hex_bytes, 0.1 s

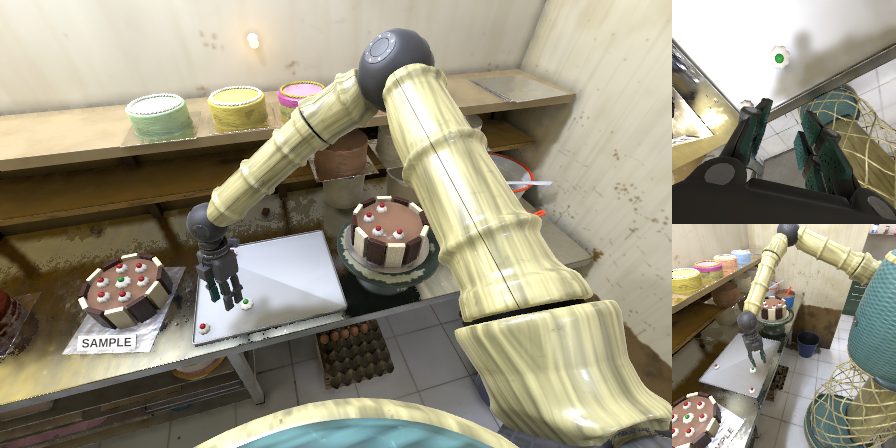R -290 668 431, -3 98 -18, 85 -7 -53, 41. Base. Camera 1641, 0 69 73, 100 0 0

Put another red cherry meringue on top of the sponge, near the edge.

78374A8D68397A3839A20800800800
